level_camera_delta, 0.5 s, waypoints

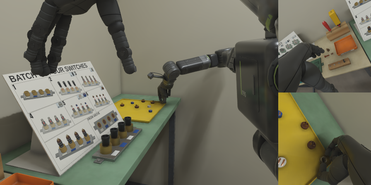R 122 334 1201, -1 100 0, -18 0 98, 12, tips 17 28 106, 17 66 108, 6 43 74, -10 40 66, -22 39 59. L -72 31 315, 0 100 0, 99 0 -13, 96, tips 15 12 123, 21 -106 124, 4 -106 125, -13 -107 122, -28 -104 102. Base. Camera 343, 0 22 98, 100 2 0

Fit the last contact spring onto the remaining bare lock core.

R500501500500500500494t500502499i501491499m500500500r500500500l500499499 L500500500500500500500 B500500500
